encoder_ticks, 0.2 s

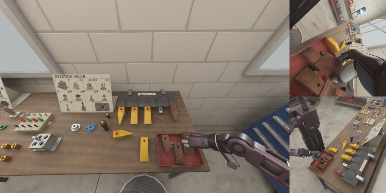R joints 34 74 -58 128 89 -42 -74, 360 -159 135, 41 11 -90, -25 97 0, 38, tips 16 15 105, 19 66 105, 6 65 105, -9 36 47, -18 35 42. Torso joints 787. Base. Camera 130 16 650, 68 17 -71, 25 -97 0
2432,2888,1388,3504,3061,1571,1208,38,16,15,105,19,66,105,6,65,105,-9,36,47,-18,35,42,787,0,0,2048

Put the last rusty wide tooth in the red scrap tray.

2343,2988,1380,3505,3155,1702,1021,23,16,57,86,18,42,99,5,42,97,-9,35,47,-18,35,42,788,0,0,2048
